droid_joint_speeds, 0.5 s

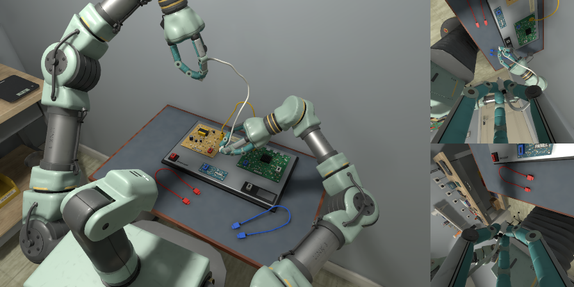R joints 90 31 -69 84 -77 97 -23, 481 -16 1121, -32 74 -59, -71 -60 -37, 6, tips 0 -11 147, 6 9 146, -6 9 146. L joints 138 14 -94 49 -93 139 -1, 465 51 1377, 0 -37 -93, 100 0 0, 6, tips 0 11 148, 7 -9 146, -6 -9 145. Torso joints 335. Base. Camera -90 -226 1744, 65 28 -71, 40 -92 1

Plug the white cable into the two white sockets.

[0.20, 0.05, -0.19, -0.05, -0.22, 0.01, 0.69, 0.80, 0.000, 0.000, 0.000, 0.000, 0.000, 0.000, 0.000, 0.000, 0.000, -0.16, 0.13, 0.18, 0.51, -0.07, -0.45, 1.03, 0.79, 0.000, 0.000, 0.000, 0.000, 0.000, 0.000, 0.000, 0.000, 0.000, 0.000, 0.000, 0.000, 0.000]
